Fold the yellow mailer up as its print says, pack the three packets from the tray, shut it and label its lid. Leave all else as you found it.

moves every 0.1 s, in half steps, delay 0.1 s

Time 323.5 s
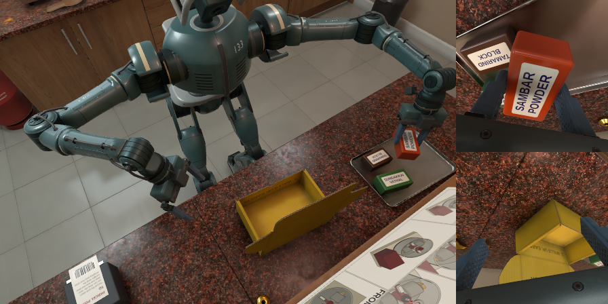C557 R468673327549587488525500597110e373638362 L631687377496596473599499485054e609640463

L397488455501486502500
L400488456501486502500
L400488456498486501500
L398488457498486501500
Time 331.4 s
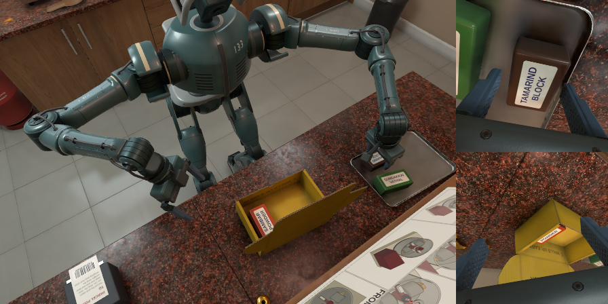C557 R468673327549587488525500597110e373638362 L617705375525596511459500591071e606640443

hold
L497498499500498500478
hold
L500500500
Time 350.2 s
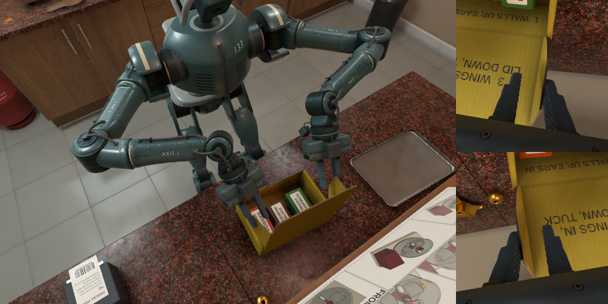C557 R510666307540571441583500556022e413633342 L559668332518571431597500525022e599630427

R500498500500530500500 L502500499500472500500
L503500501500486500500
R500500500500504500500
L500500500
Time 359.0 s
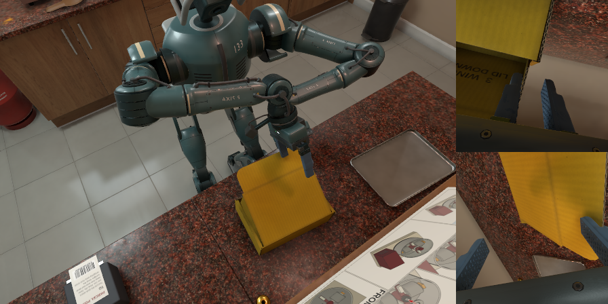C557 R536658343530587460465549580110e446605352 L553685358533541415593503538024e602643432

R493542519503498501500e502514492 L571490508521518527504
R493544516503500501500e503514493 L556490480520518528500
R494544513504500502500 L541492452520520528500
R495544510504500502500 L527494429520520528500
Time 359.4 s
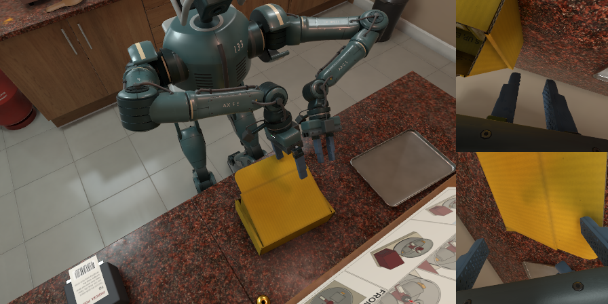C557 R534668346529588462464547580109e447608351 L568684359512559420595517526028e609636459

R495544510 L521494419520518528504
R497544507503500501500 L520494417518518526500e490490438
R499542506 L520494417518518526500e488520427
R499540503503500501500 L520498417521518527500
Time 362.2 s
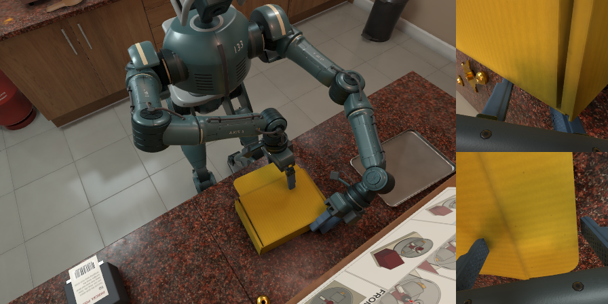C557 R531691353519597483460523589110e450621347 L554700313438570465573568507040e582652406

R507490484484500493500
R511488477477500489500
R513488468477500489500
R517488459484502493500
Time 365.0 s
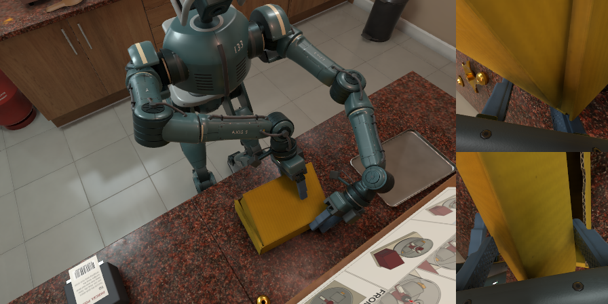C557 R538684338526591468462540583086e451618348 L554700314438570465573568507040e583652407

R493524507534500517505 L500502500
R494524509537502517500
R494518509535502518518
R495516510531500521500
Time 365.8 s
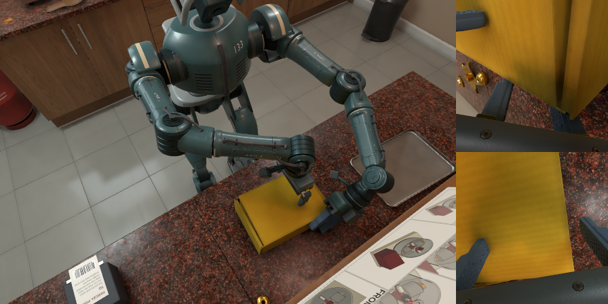C557 R536688341501600508458493591108e462629350 L553700314438570466573568507040e582652407

hold
hold
hold
R491466505e497478502
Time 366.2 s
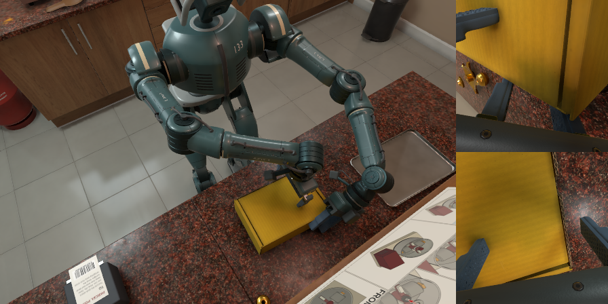C557 R536689341494599513459486590109e466631352 L553701314438570466573568507040e582652407

R479430501504498502493e484454501
R448436485493500497500
R415470477483498492490
R400490470481498488500
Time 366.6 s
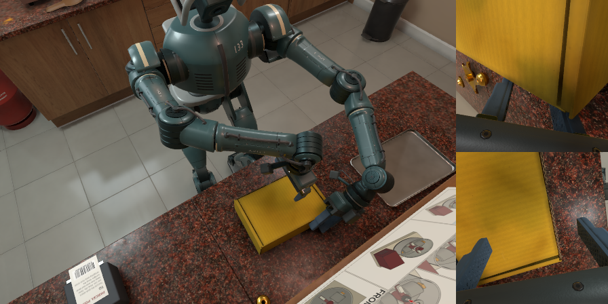C557 R528679340496599509458490590098e453622347 L554701314438570466573568507040e582652407

R398496471482498490494
R398498471482498490500e379480487
R401500472480498491495
R401500472480498491500
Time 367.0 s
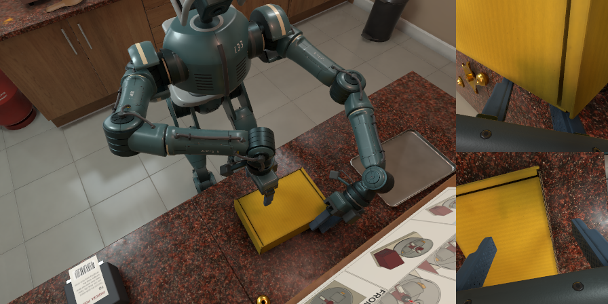C557 R508678334503600496456505590090e433619344 L554701314438570466573568507040e582652407

R400500470482498490494
R400500470482498490500
R401500472481498493495e387512530
R401500472481498493500e390516539
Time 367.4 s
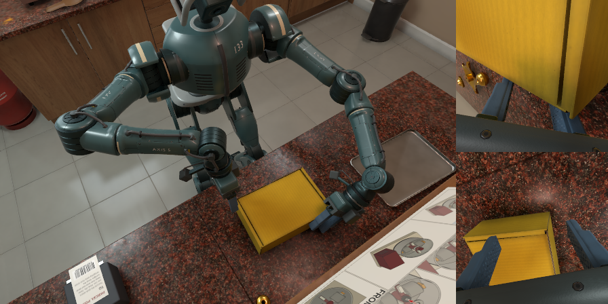C557 R487678328512598482456522587079e406620346 L553701314438570466573568507040e582652407

R400498470480498491494e389524549
R398500469482500490500
R400500470482500490494
R400500470480498491500
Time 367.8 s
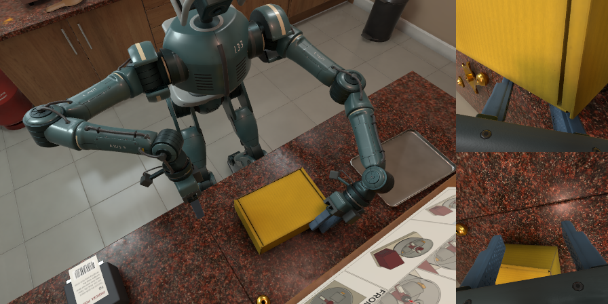C557 R462678321520592467458539582064e376628360 L553701314438570466573568507040e582652407

R400500470480498491495
R400500470480500491500
R400500470480500491494
R400500470480498491500
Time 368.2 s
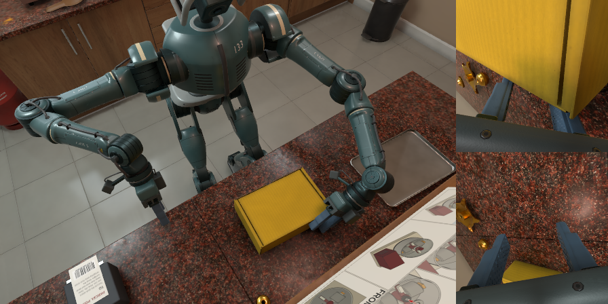C557 R440678315527584453460554575053e359640380 L553701314438570466573568507040e582652407

R400500470480498491495
R398498471479498489500e472550588
R398498471481498488494e481552580
R400500470482498490500
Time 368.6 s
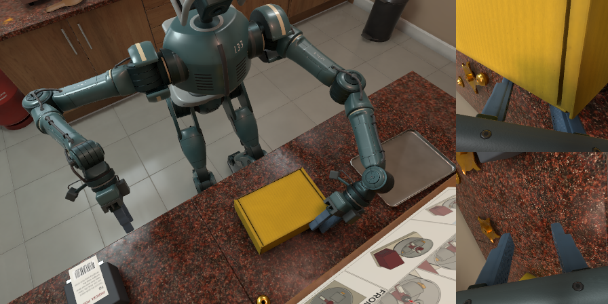C557 R421678309533576443463565566045e353648395 L553701314438570466573568507040e582652407

R400500470480500491494
R400500470480500491500
R400500470480498491495e501532537
R398500469480498491500e505534523
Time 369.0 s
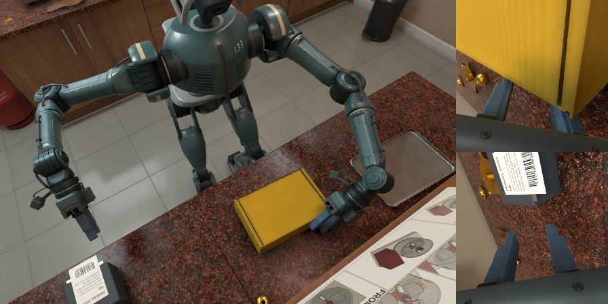C557 R396678302540563433469578554029e351657410 L553701314438570466573568507040e582652407

R406500473480498491500e506530513
R440498483487500494500e504518507
Re503510501
R500500500
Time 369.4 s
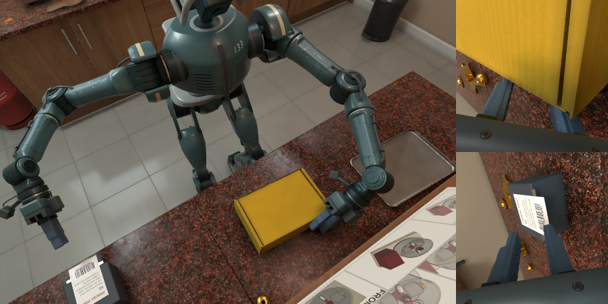C557 R381678298544552427474585545028e352662412 L553701314438570466573568507040e582652407

hold
R503504501498500501500
R509516499489500493500
R515530498477500486500
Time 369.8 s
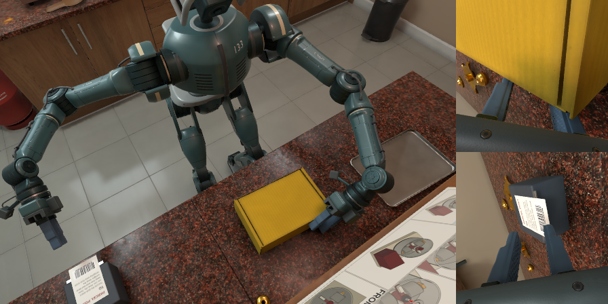C557 R381678298544552426473585545028e352662412 L553701314438570466573568507040e582652407

R515536498471500483500
R515536498471498483500
R516536492474500485500
R520536483478500488500
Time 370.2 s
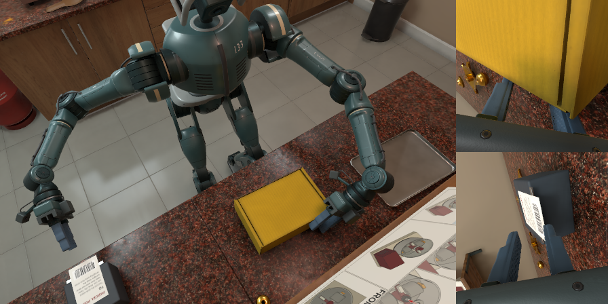C557 R385686297550529418485596525028e358678417 L553701314438570466573568507040e582652407

R522526475
R521516469496500498500
R519506470
R517502473
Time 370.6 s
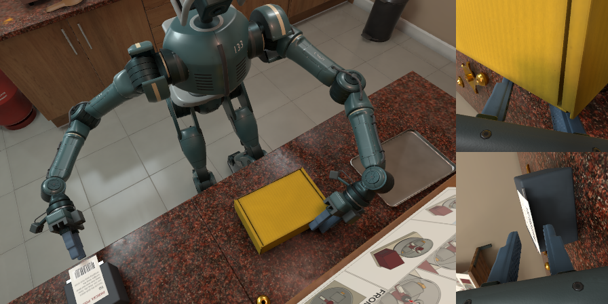C557 R389691292551520416490598517028e362684413 L553701314438570466573568507040e582652407

R508498483
hold
R500500500
R500500500500500500472
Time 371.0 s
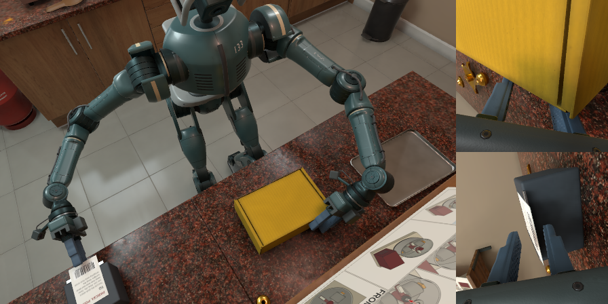C557 R391691288550520416490598517028e362683409 L553701314438570466573568507040e582652407

hold
hold
hold
hold
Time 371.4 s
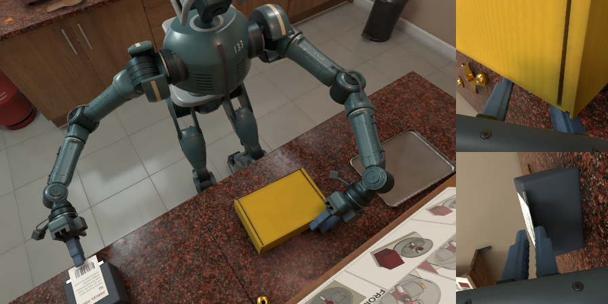C557 R391691288550520416490598517001e362683409 L553701314438570466573568507040e582652407

hold
hold
hold
R499482506
R496456512
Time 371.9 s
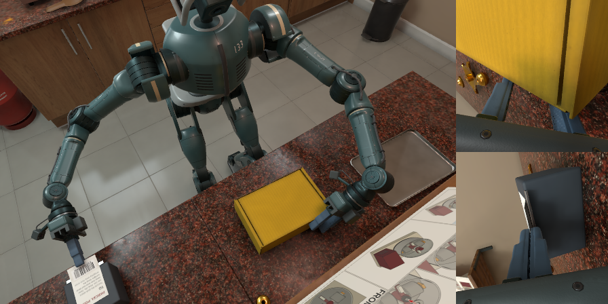C557 R391691288550520416490598517000e362683409 L553701314438570466573568507040e582652407

R490426525504500502500
R494416532507500503500
R533430531509500506500
R575456527509500506500
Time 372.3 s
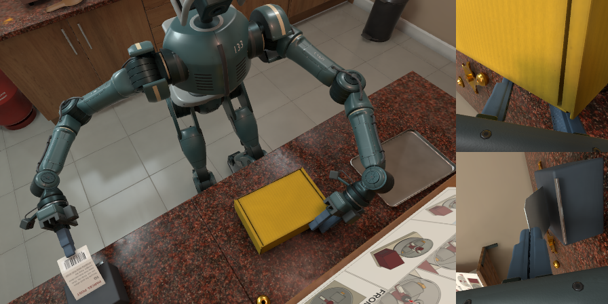C557 R389677293550523416489597520000e356674413 L553701314438570466573568507040e582652407

R602474521510502505500e478432490
R613486520510502505500e487444471
R615490519509500504500e496466455
R611492516509502504500e506482440
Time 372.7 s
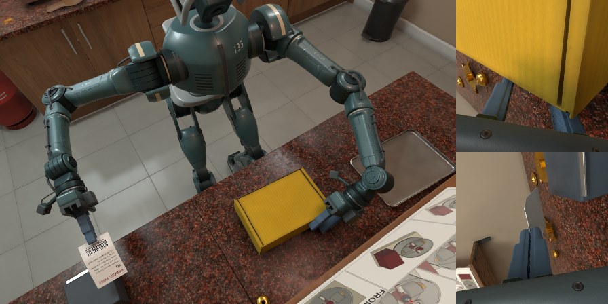C557 R409670298547532418483595527000e352660411 L553701314438570466573568507040e582652407

R608490516509504504500e510474428
R607490514509504504500e513444414
R608492516510502505500e520430406
R610494519510502505500e533426397 L506494501500500500497
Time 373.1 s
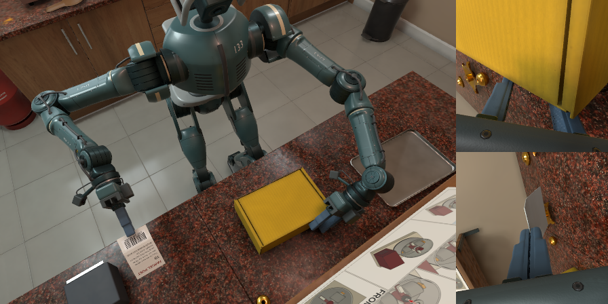C557 R433668301545539419481592534000e353652396 L553701314438570466573568507040e582652407

R611496523508504502500e547428396 L525468506501498497500
R611500528506502501500e564432397 L544444510503494493494
R610502533499502498500e571446402 L543440513509492485500
R606504536491502494500e586458407 L532450518516490476492
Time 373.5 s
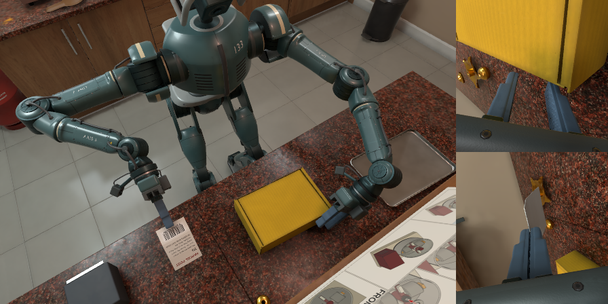C557 R457667306542545421478589539000e363637374 L559694315440572465574566509031e585648409

R605508541488502491500 L521460522517490471500
R603510542486502492500 L515470528517490471492
R604510544489502493500 L504480537517488471500
R604512544489502493500e636498431 L492492545517488471494
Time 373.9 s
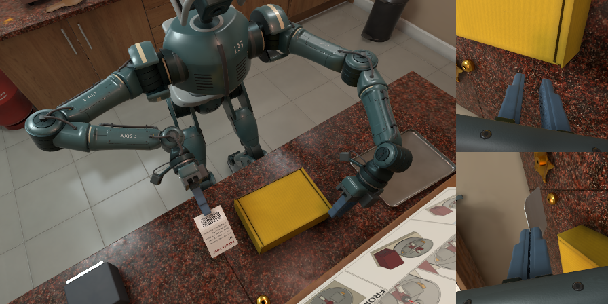C557 R480668314542536417483593532000e384630354 L564685320459586470585548522015e587636411

R604512544486502492500e649504444 L487500551517490471500
R602510543486502492500e645514460 L483504553518490472492
R603510545487502494500e642522476 L481504554518488472500
R603512545487502494500e640530491 L482504551517488473500
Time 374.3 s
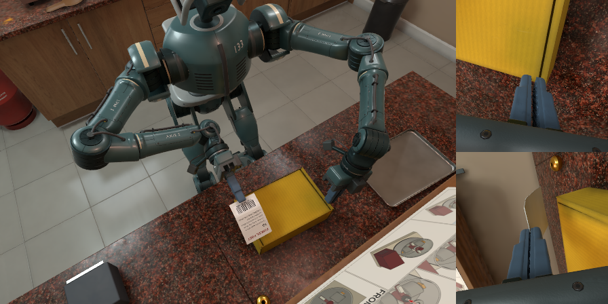C557 R502670324542525413489597522000e415631342 L562684330481596479590525534000e589626414

R604510544487502494500e631532504 L489502532510494482500
R597510544489500493500e620528515 L496500512
R560506529492500495500e575518515
R520502509
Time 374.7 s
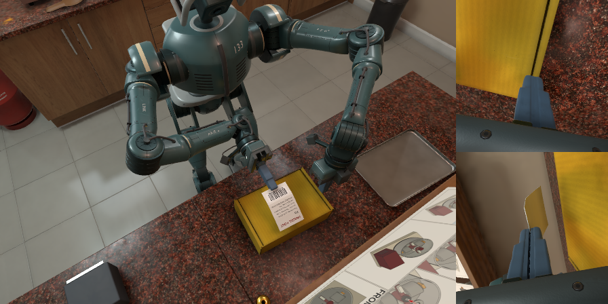C557 R524673333542515410494599513000e444638342 L559685337495599486591510541000e587621415

hold
R499500498
R500502500 L500502500
R499522503 L500516500
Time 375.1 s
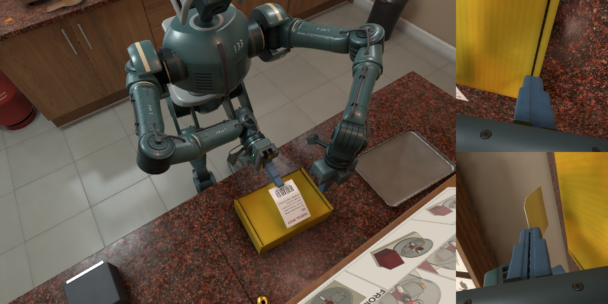C557 R527673334542513410495599512000e448639343 L559685337495599486591510540000e587620415

R498542504503500501500 L500532500
R497544507513500506500 L502536499
R496536509522500512500 L500530500
R495530510521500511500 L500526500
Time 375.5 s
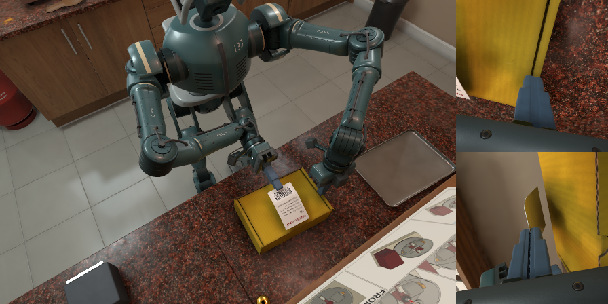C557 R527680335542517411493598516000e448643343 L559690337495599486591511540000e588623414

R495528510516500507500 L500520500
R495528508509500504500 L500520500
R498526504e503508501
Le496502498
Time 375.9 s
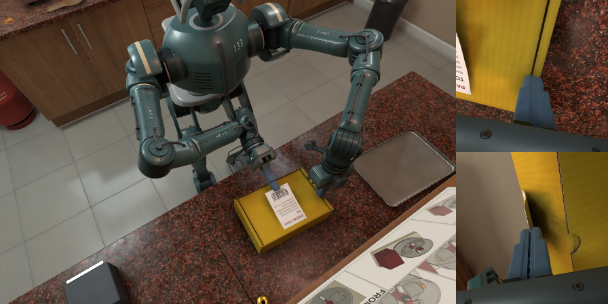C557 R525686337540530414487595527000e447645343 L559692337495599485591511540000e588624414

R502500499500500500514
R502494499
hold
hold
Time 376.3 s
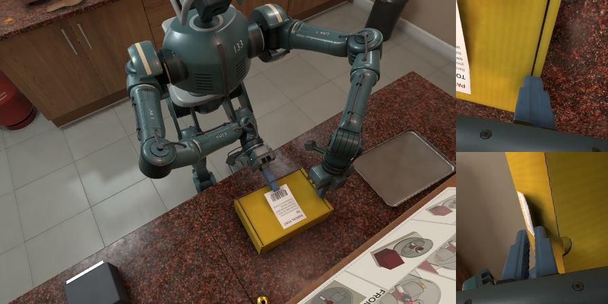C557 R525687337540530414487595527013e447645343 L559692337495599485591511540000e588624414

R499500503
R492498517
R486492530
R493472519504500502500
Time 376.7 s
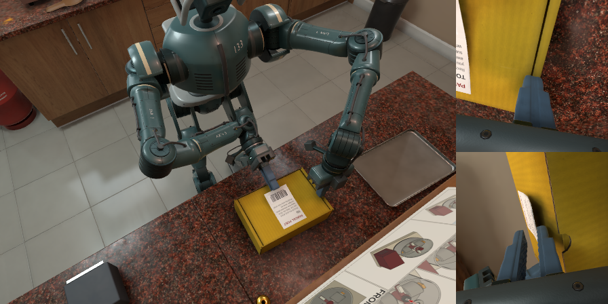C557 R524687339540530414487595527014e447645343 L559692337495599486591511540000e587624414

R502456496508500505496
R513468471517500508500e480466494 Le501508497
R519494458527500514500e476474496 Le500508496
R522506451533500515500e479484496
